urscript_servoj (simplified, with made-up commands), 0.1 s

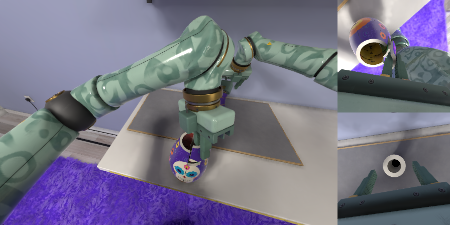R joints 113 44 -102 70 -120 87 15, 677 -358 145, 33 -8 -94, -24 -97 0, 85. L joints 96 -6 -66 97 152 -132 -95, 316 -103 205, -32 -10 -94, -89 -33 33, 7. Torso joints 242. Base. Camera 189 -9 464, 71 -8 -70, -11 -99 0
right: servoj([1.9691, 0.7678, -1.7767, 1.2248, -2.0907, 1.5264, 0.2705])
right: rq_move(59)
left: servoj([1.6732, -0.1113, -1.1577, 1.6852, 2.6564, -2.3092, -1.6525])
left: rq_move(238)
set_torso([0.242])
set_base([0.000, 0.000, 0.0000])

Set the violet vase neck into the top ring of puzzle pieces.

right: servoj([1.9182, 0.7534, -1.7684, 1.1880, -2.0893, 1.4778, 0.2768])
left: servoj([1.6154, -0.1040, -1.1731, 1.7085, 2.5947, -2.3070, -1.6704])
left: rq_move(255)
set_base([0.000, 0.000, 0.0005])
